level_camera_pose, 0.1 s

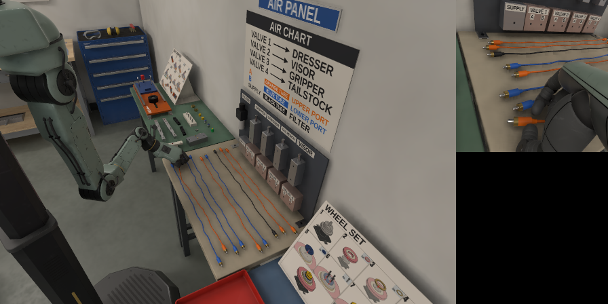R -240 891 1095, 19 92 34, 94 -7 -35, 8, tips 24 36 127, 24 74 130, 8 52 81, -13 48 73. Base. Camera 889, 0 60 80, 100 -1 0
R440723524519592534594493465008t500500500i500500500m500500500r500500500 B500500500

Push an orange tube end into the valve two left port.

R440722524519592534594493465011t499497501i500499500
